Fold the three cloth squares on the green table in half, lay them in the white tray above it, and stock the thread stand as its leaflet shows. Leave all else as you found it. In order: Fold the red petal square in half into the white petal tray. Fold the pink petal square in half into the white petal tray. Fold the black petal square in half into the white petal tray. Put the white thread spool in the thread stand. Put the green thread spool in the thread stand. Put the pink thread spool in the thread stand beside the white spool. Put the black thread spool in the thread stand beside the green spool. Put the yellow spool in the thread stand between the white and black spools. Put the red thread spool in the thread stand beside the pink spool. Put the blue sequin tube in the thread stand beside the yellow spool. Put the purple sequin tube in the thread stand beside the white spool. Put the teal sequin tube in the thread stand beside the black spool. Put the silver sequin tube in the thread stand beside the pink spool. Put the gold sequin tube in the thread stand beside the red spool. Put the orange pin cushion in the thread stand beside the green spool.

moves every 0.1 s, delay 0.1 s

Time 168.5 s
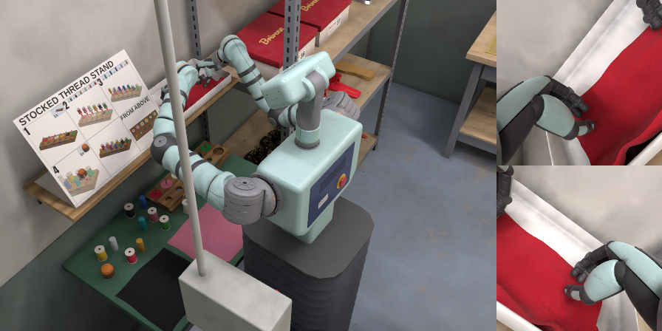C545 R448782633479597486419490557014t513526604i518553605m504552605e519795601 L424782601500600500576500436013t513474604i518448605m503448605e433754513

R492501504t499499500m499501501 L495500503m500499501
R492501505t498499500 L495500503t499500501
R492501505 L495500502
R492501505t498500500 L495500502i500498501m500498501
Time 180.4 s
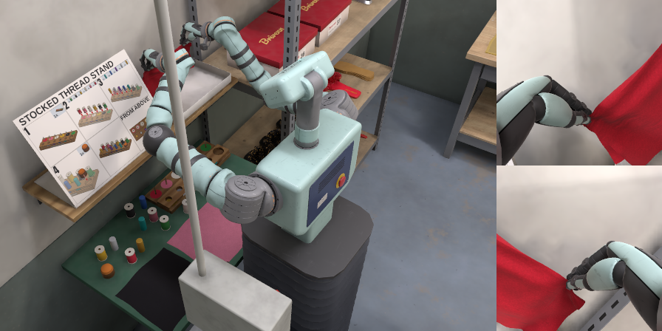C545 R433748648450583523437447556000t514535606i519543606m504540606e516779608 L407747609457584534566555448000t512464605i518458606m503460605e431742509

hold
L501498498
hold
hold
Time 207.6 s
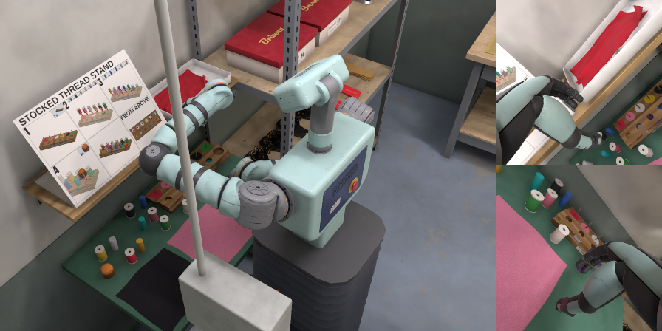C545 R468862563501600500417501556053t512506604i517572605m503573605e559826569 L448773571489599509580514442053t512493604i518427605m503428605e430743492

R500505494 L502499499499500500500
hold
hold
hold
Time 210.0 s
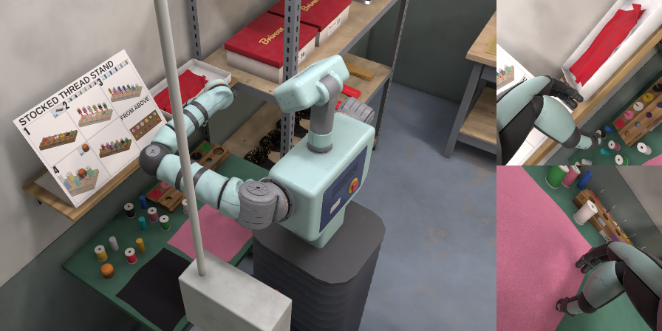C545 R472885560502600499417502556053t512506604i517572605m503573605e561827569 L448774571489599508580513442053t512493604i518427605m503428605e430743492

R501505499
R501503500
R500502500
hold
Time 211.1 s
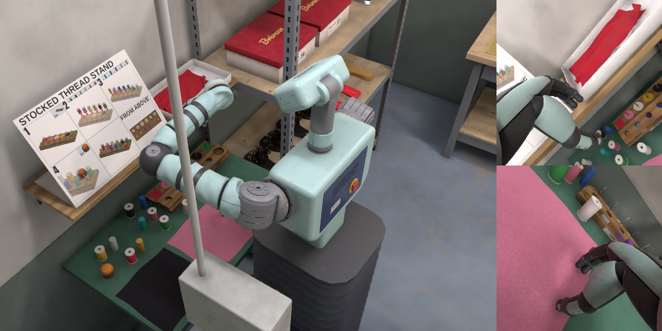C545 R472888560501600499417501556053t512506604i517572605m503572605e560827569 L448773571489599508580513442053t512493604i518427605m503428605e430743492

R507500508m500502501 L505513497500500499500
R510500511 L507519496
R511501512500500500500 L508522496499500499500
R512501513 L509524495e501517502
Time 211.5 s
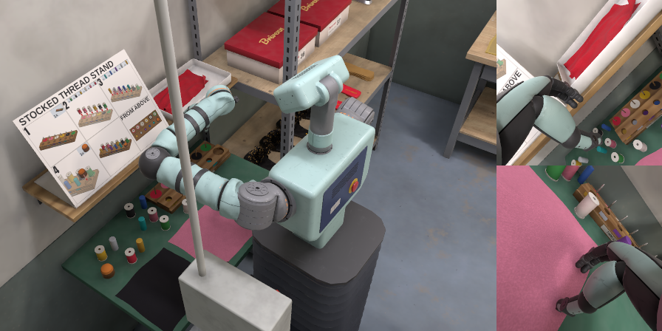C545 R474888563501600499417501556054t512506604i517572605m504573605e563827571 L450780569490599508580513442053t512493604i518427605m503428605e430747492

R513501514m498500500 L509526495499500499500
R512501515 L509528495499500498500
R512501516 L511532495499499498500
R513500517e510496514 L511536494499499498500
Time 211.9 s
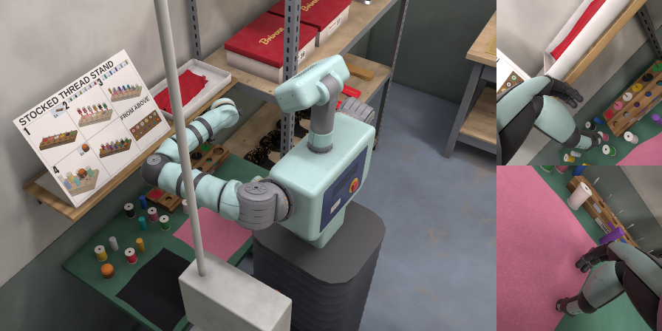C545 R479888569501600500417501556054t512506604i517572605m504573605e569825575 L454794567492600506581510441053t512493604i518427605m503428605e430756492

R514500518 L511538494498500498500
R513500518 L512539494
R513500517m498500501 L511538493499499499500
R513500517 L511538493499499498500
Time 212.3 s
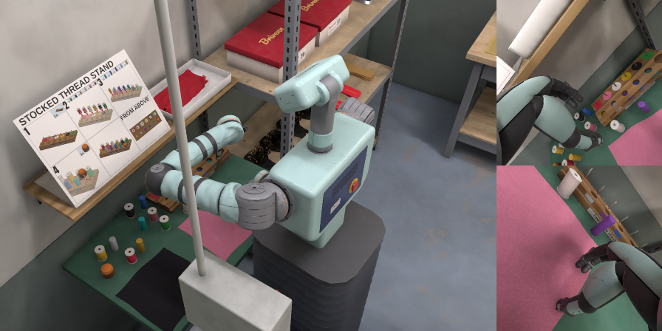C545 R483888576501600499417501556054t512506604i517572605m504573605e573824580 L458809565494600504581507442053t512493604i518427605m503428605e431764492

R513500517 L511539494499500498500
R513501518m499499500 L511540494499500498500
R513501518 L510540495499499498500
R513500518e509492514 L510541495
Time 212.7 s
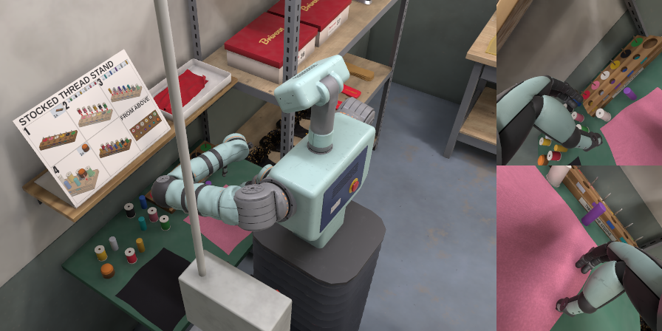C545 R489888583501600500417501556054t512506604i517572605m503573605e578821584 L462827562497600502582503442053t512493604i518427605m503428605e434776491

R512500518 L510542496499499499500
R512500518 L510542496
R513500518m500501501 L509541496500500499500
R512500517 L509541496500500499500
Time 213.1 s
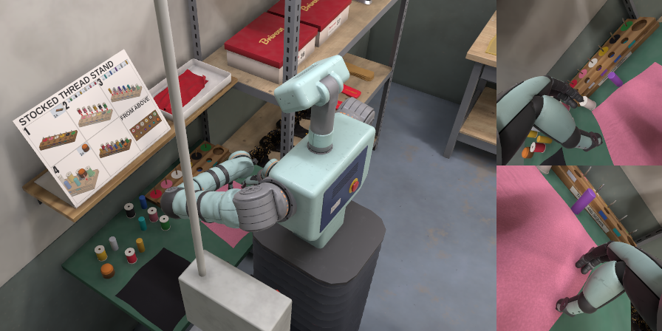C545 R494888591501600500417501556053t512506604i517572605m503572605e582818589 L466846560499600500583501444053t512493604i518427605m503428605e439787491

R511500515m500502501 L508539497500499499500e513517501
R511500514 L506537498e512513503
R510500513 L504533498500500499500
R508501512 L503529499
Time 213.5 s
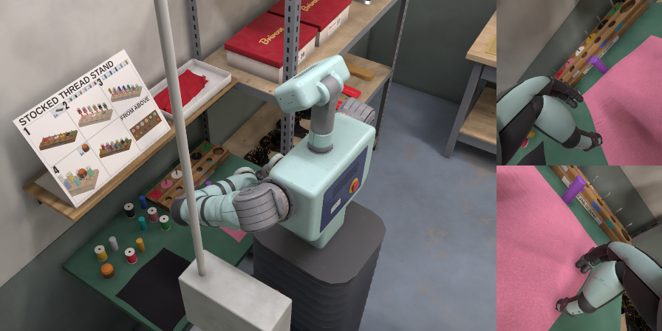C545 R498888597501600500417501556054t512506604i517572605m504573605e586815592 L470864559500600500583500444053t512493604i518427605m503428605e445796491

R506501508m499501500 L502522499
R505500505 L501513499
Rm498501500 L501505499
R502500501
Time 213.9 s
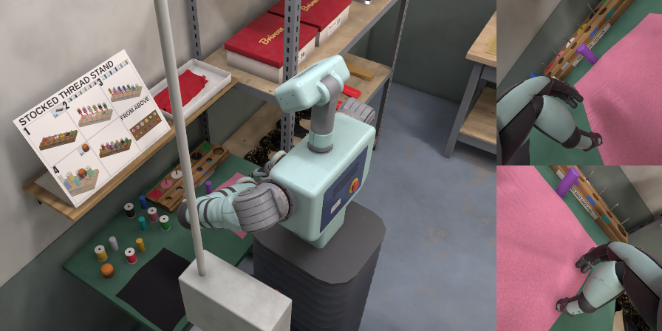C545 R500888601501600500417501556054t512506604i517572605m504573605e587813594 L471875559501600499583499444053t512493604i518427605m503428605e449800491

L501499499
hold
L500499499
Rm499500501 L499500500500501500500
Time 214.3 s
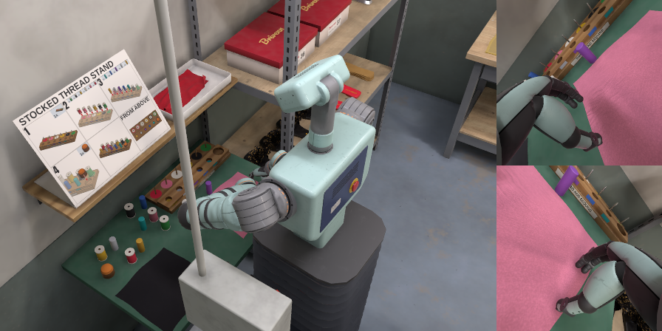C545 R501888601501600499417501556054t512506604i517572605m503573605e587813594 L471875559501600500583499444053t512493604i518427605m503428605e449800491

L497503500
R501500500500501500500 L495508500500503500500
L494511501500504500500
L494512501500504500500
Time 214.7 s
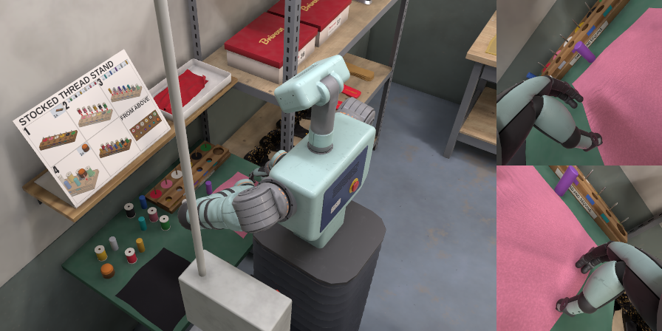C545 R501888601501600500417501556054t512506604i517572605m503573605e587813594 L469878559501600499581499442053t512493604i518427605m503428605e449800491

R502501499500501499500 L494513501500504500500e501499503
R502501499500502499500 L495511501500503500500e502499504
L497509500e503501502
L499508499
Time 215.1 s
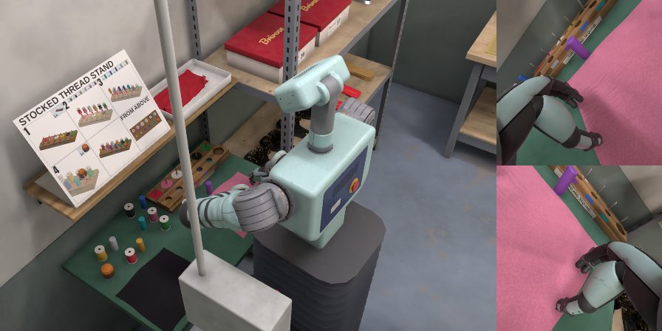C545 R501888601501600500418501557054t512506604i517572605m503573605e587814594 L467884560501600499578499438053t512493604i518427605m503428605e450800492

R502501500500502500500 L500507499
L501506500
L501504500
R501501500 L500502500
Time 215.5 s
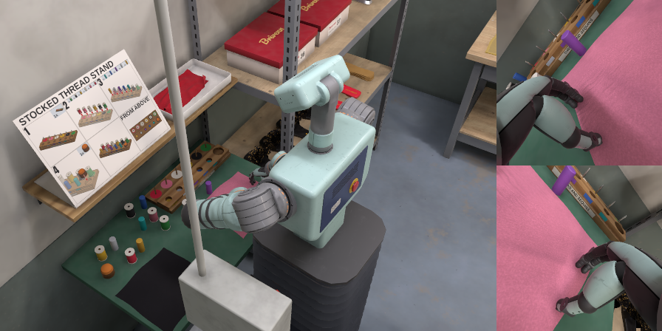C545 R501888601500600500419500559054t512506604i517572605m503573605e588814593 L466887560501600499578499437053t512493604i518427605m503428605e452802492

L500501499
L501501499
hold
Rm500499500 Lm500499501
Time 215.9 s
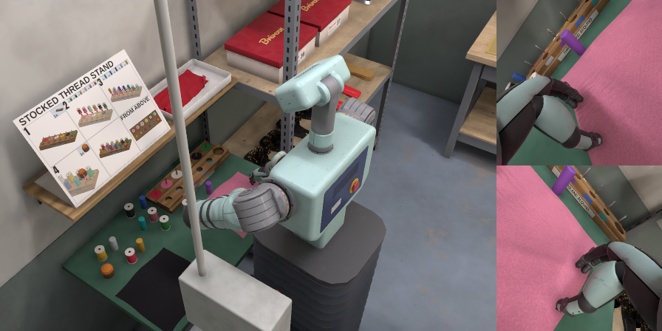C545 R501888601500600500419500559054t512506604i517572605m503573605e587814593 L466888560500600499578499437053t512493604i518428605m503428605e452802492

hold
Rt500502500i500498500m500497500 Lt500498501i500501501
Rt501511500i500492500m500496500 Lt500493500i500504500m500502500
Rt501523497i500485499m500492499 Lt500498500i500502500
Rt502530494i500481498m500489499 Lt501492500i500506500m500503500
Rt501520496i500488498m500489499 Lt500502500i500502500m500501501
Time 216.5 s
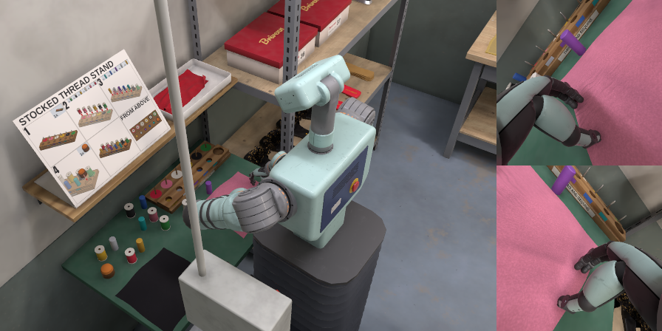C545 R501888601500600500419500559042t513513604i517565605m504572605e587814593 L466888560500600499578500437048t513490604i518428605m503429605e452802492

Rt500507498i500494499m500490499
Rt500498501i500499500 Lt500501500i500503500m500503501
Rt499493502i500503501m500496500 Lt500494500i500504500m500502500
Rt499486503i500510502m500502501 Lt501482497i500511499m501505499
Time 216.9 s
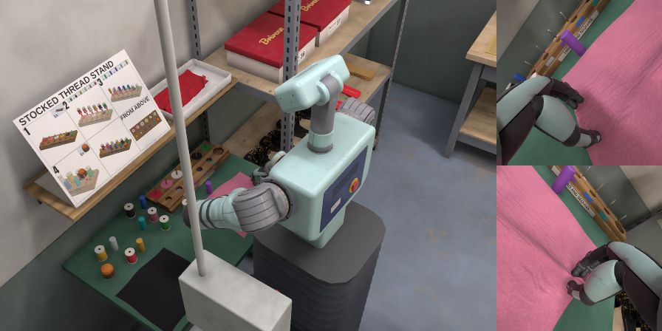C545 R501888601500600500419500559013t514532601i517553603m504562604e587814593 L466888560500600499578500437048t513490604i518429605m503430605e452802492

Rt499482503i500514502m500506501 Lt502473493i499517497m501510498
Rt500485502i500513501 Lt502478495m500510499
Rt500489501i500512501m499506501 Lt499514502i500497501m500499501
R500500500500500499500t500491500i501511500m499505501 Li501488502m500495502
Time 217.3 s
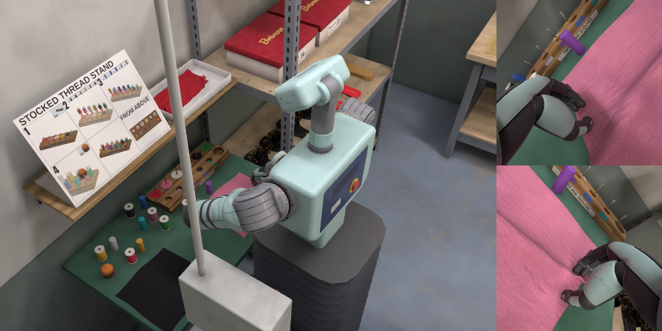C545 R501888601500600500419500559033t513517604i517562605m504565604e588814593 L466888560500600499578499437014t514467600i517443603m504437604e453802492

Rt500493500i501509500 Li501489502m500494502
R500501500t500495500i501508500 Li501490501m500494501
Rt500500501 Li500491500m500494501
R499499500500500500500t500502500 L499499500500500500500i500491500m500494501
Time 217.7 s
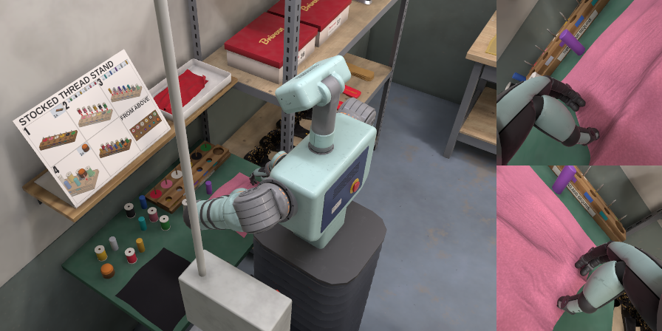C545 R501888601501600500419501559048t513509604i518572605m503567605e587814593 L467888560500600499578499437039t512487604i518437605m504435605e452802492

Ri500500501 Li500491500
Rt500503500i500496501m500503502 Li500498500
Ri499495500 Li500503500
Ri499495499 Li500504500
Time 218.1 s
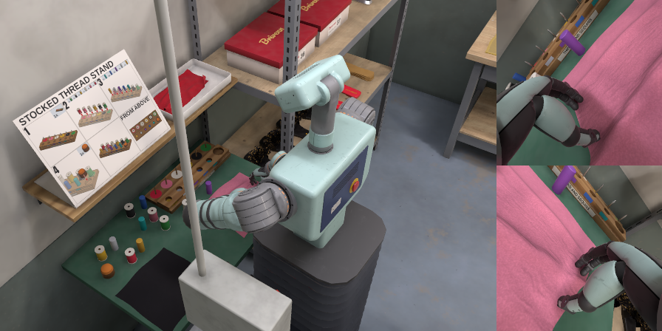C545 R501888601501600500419501559047t513510604i518572606m503567605e587814593 L467888560500600499578499437046t512489604i518428605m504432605e452802492

Ri499500500m500502501
Ri500499500m500502500 Lm499496501
R500501500 L500500500i500501500
L500501499501500501500
R501502499 L500501499
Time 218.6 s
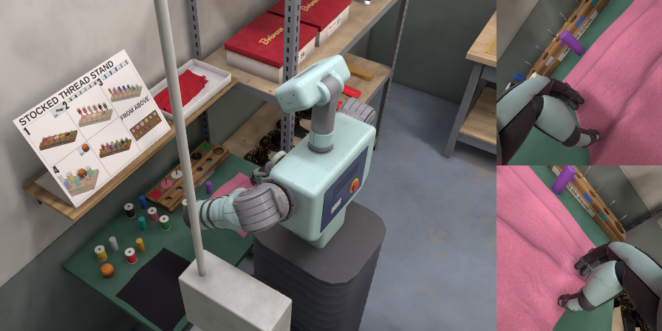C545 R501888601500600500419500559044t513511605i517568605m503567605e587814593 L467888560500600499578499437044t512489604i518432605m503432605e452802492

L500502499m500496501
Rt500499500m500503501
R500503500t500501500i500499500m500501501 Lt501499500i500501500m500498501
Rt500503500i500498500m501500500 Lt501498500i500502500m501500500
Rt501515498i500491499m500496499 Lt501486498i500509499m500505499
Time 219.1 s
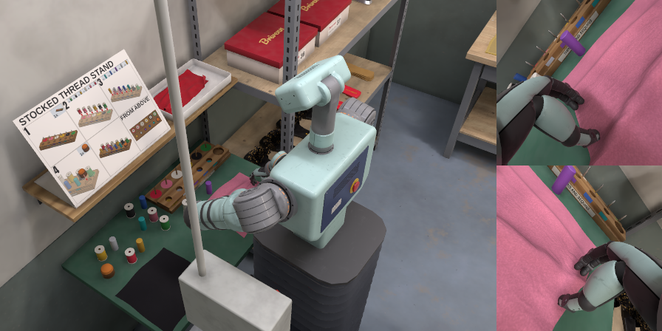C545 R501888601500600500419500559043t513511605i517568605m503567605e587814593 L467888560499600500578501437043t512488604i518432605m503432605e453803492

Rt502526494i500484497m500492498 Lt502475494i500516497m500509498
Rt502531491i500480496m500490498 Lt503469492i499519496m500511498
Rt503530490i500484496m500490498 Lt503475492i499515496m500511498
Rt502517494i500491498m500491499 Lt499515504i500491503m500501502
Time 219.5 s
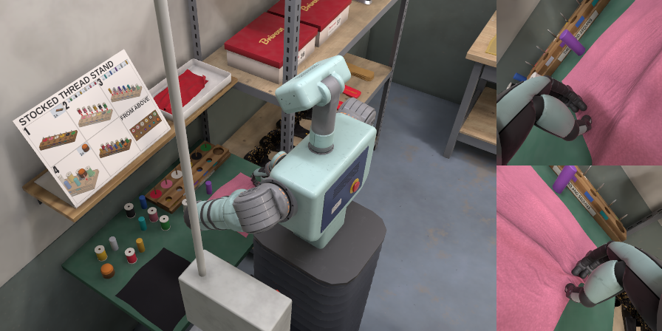C545 R501888601501600500419501559009t514534600i518551602m503560603e587814593 L467888560499600500578501437007t515464599i517450602m503438603e453803492

R501500499t500501501i500498500m500494500 Li501487504
Rt499496503i500500501m500497501 Lm500497503
Rt499494503i500501501m500499501 Lt499510502i501490502
Rt499493503i500502501m500499501 Lt499507501i501492501m500497502
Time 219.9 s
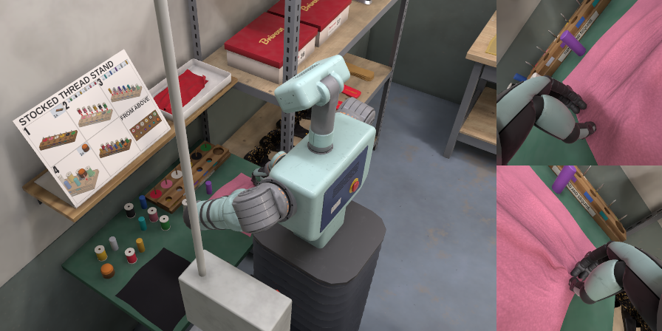C545 R501888601500600500419500559004t514536600i518550603m503556603e587814593 L467888560499600500578501437025t513479604i518442605m503439605e453803492

R500499500t499494503i500502501 L500499500500500500500t499506501i500493501
Lt499507501i500493501
Rt500499501i500501501m500498501 Li500498500m501497501
Lt500502500i500501500
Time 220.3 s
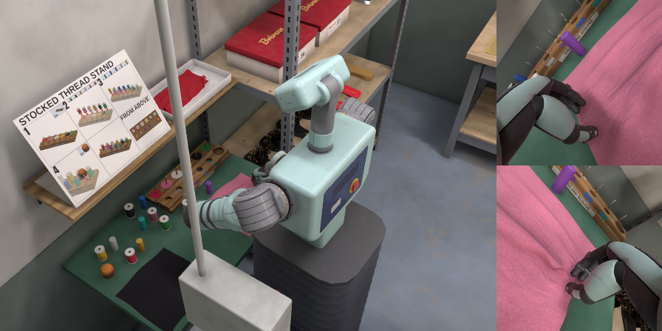C545 R500888601501600500419501559010t513530603i518551604m503555604e587814593 L467888560499600500578501437034t512484605i518435606m503440606e453803492

Ri500500501
Rt500501500m500498500 Li500502500m500496501
R501501498t500500501 L501499499i500502499
R502501498t500496502i500501501m500500501 L501497500t500502500i500501499m500494500
Rt500501501i500497501m500496501 L502496500501501500500t500506500i500494500m500488500
R502502498t500502501 L502497499t500510500i500489500m500486499
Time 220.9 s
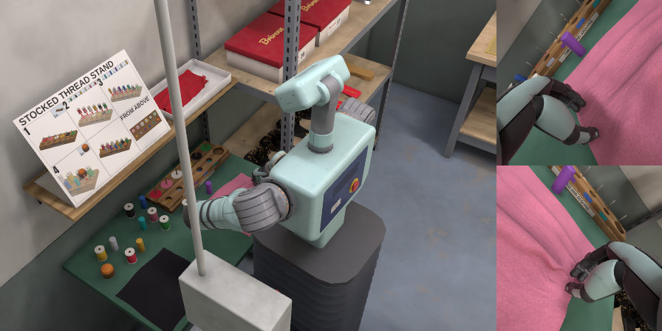C545 R500888601500600500419500559010t513530604i518551605m503554605e587814593 L467887560499600500578501437037t512486605i518438605m504435606e453803492

R502501498t500503500i500495500m500495500 L502500498i500490500m500492499
Rt500504500i500494500m500500499 L501502499m500498500
R502499498t500505500i500493500 L501503499m500501500
R502497498i500494499 L500503499
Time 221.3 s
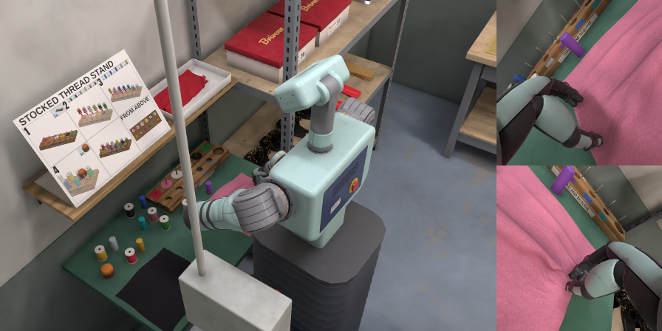C545 R500888601500600500419500559005t513533605i518547606m503553605e587814593 L467888560499600501577501437056t512495605i518427605m504426605e453803492

R501496499t500505500i500498499 L501504499m500501500
R500495499t500507499i500498499
Rt501516494i499488495m500496499 Lt501500500
Rt503526488i498480491m500492498
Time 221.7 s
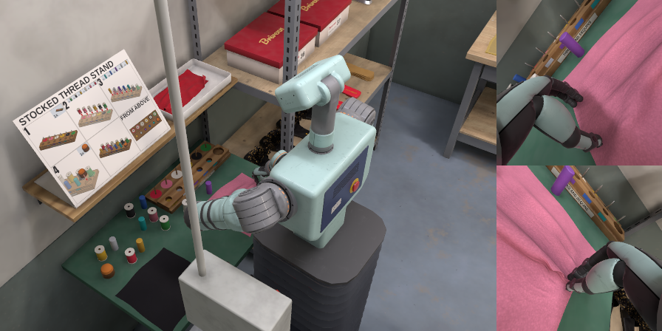C545 R501887601501600500419501559003t512534606i518544606m503553605e588814593 L467888560499600501577501437056t512495604i518427605m503426605e453803492

Rt504532483i496476488m500490497 Lt502501500
Lm501501500
hold
Rt508529485m501494497 L501503498
Lt502500501m500502501
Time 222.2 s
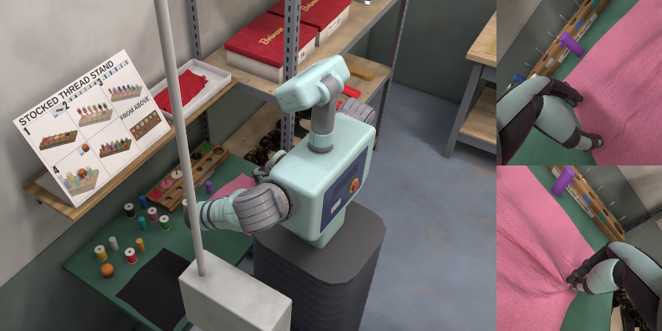C545 R501887601501600500419501559000t508538604i518538604m503549604e588814593 L467888560499600501577501437056t512495604i518427605m504426605e453803492

hold
hold
hold
hold
hold
hold
Lt502501500
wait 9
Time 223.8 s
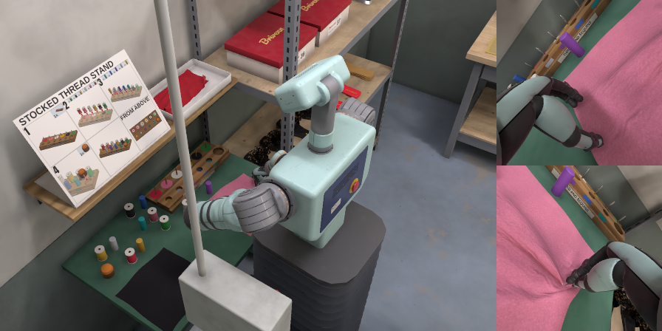C545 R501887600501600500419501559000t508543603i518538604m504552606e588814593 L467888560499600501577501437056t513495605i518427605m503426605e453803492

Rm500489495 Lt503500499
Lm500502500
hold
Lt501500500
hold
Lt500500501
hold
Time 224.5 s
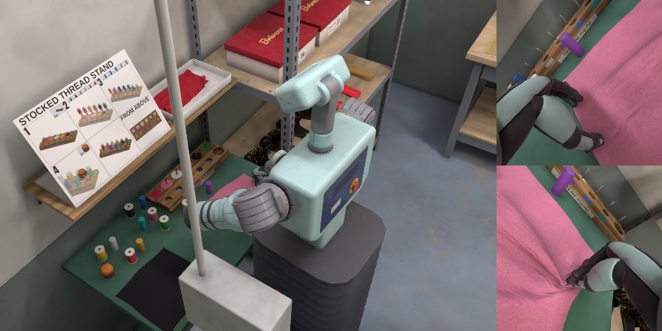C545 R501887601501600500419501559000t507543602i518537604m503553606e588814593 L467888560499600501577502437056t514495604i518427605m503426605e453803492

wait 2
Lt499500500
hold
Lt499497500i500503500m500504500
L501504498500500500500t499495500m500502500
L501503498499500499500t500483499i500511500m500506500
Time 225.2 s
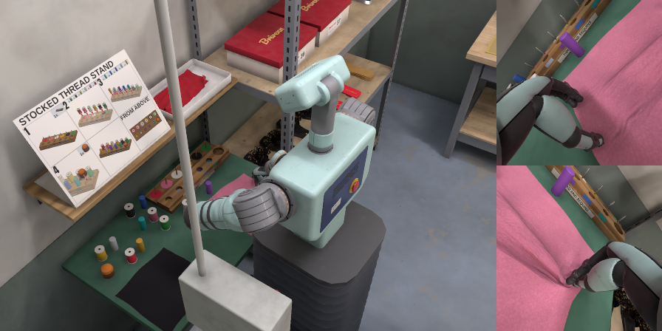C545 R501887601501600500419501559000t507543602i518537604m503553606e588814593 L467888560499600501577501437055t514495604i518428605m503426605e453803492

Lt501472496i499517498m500510499
Lt501469493i499520497m500514498
Lt501474493i499520496m501515498
Lt501484494i500519495m501513498
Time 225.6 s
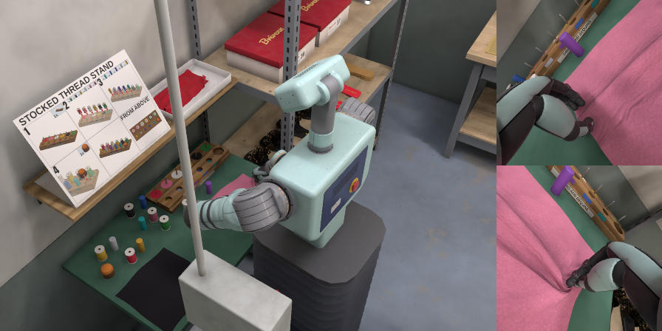C545 R501887601501600500419501559000t507543602i517535603m503553606e588814593 L467888561499600500577501437018t515468600i517438604m503436604e453803492

Lt500490497i500518496m500510499
Rt509523487 Lt500494498i500512497m500509499
Lt497519507i500492504m500495503
L501501498t498515507i500494503m500494503
